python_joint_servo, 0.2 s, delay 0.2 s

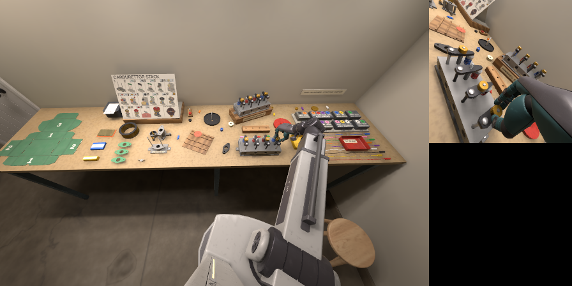R joints 10 86 80 34 -69 -66, 662 3 974, 0 1 -100, 66 75 0, 18, tips 15 30 122, 24 63 123, 6 64 123, -9 31 78, -18 32 69. Torso joints 709. Base. Camera 22 196 1679, 54 20 -82, 34 -94 0
arm.servo_j([0.167, 1.507, 0.080, 0.591, -1.201, -1.147])
arm.gripper.move(0.018)
arm.move_thumb(0.015, 0.030, 0.122)
arm.move_index(0.024, 0.063, 0.123)
arm.move_middle(0.006, 0.064, 0.123)
arm.move_ring(-0.009, 0.031, 0.078)
arm.move_little(-0.018, 0.032, 0.069)
torso.move(0.709)
base.move(0.000, 0.000, 0.000)

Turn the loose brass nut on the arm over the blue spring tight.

arm.servo_j([0.148, 1.506, 0.062, 0.523, -1.093, -0.954])
arm.gripper.move(0.002)
arm.move_thumb(0.017, 0.051, 0.114)
arm.move_index(0.022, 0.051, 0.120)
arm.move_middle(0.006, 0.053, 0.118)
arm.move_ring(-0.008, 0.030, 0.071)
arm.move_little(-0.016, 0.031, 0.062)
